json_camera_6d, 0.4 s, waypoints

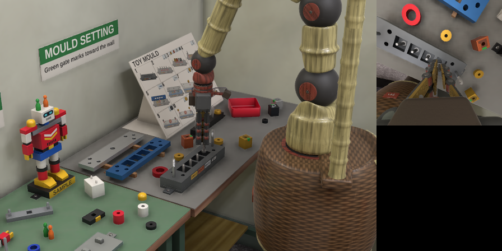R 48 44 2118, 0 91 42, 0 -42 91, 8. Base. Camera 1017, 0 -91 -42
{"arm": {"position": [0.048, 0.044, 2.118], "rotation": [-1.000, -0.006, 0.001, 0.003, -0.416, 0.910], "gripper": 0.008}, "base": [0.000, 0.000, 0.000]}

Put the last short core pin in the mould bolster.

{"arm": {"position": [0.047, 0.062, 2.128], "rotation": [-1.000, -0.003, -0.004, -0.002, -0.408, 0.913], "gripper": 0.008}, "base": [0.000, 0.000, 0.000]}
